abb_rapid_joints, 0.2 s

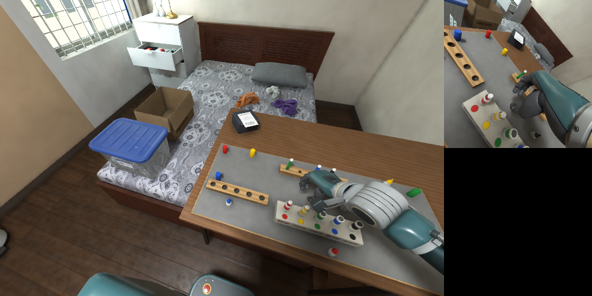R joints 31 68 -46 129 44 -56 35, 458 -172 927, 8 3 -100, 91 42 8, 23, tips 15 28 124, 24 66 125, 6 66 125, -10 41 62, -22 40 55. Torso joints 727. Base. Camera 126 19 1446, 63 20 -75, 31 -95 0
MoveAbsJ [30.7,67.9,-46.5,128.9,44.0,-55.6,34.5], vmax, fine, tool0;
g_MoveTo 22.8;
Set_thumb [15.0,28.4,124.4];
Set_index [24.1,66.1,125.1];
Set_middle [6.5,66.4,125.5];
Set_ring [-10.3,40.9,61.9];
Set_little [-21.7,39.8,55.5];
Set_torso [727.0];
Set_base [0.0,0.0,0.0];

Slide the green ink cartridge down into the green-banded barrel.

MoveAbsJ [37.8,63.2,-49.4,119.5,56.1,-52.9,16.9], vmax, fine, tool0;
g_MoveTo 22.1;
Set_thumb [15.1,28.8,124.4];
Set_index [24.2,65.9,125.0];
Set_middle [6.5,66.0,125.6];
Set_ring [-10.4,41.0,64.1];
Set_little [-21.8,39.4,56.6];
